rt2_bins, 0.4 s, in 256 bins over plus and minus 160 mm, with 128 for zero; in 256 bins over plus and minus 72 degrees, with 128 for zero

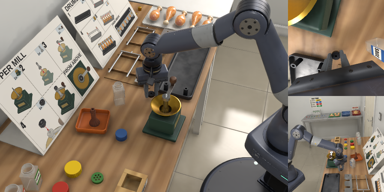R 331 -440 33, 0 -1 -100, 89 -47 0, 26. Camera 975 278 976, -46 -54 -70, -76 64 0

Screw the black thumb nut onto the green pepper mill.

0 133 141 198 128 128 165 255
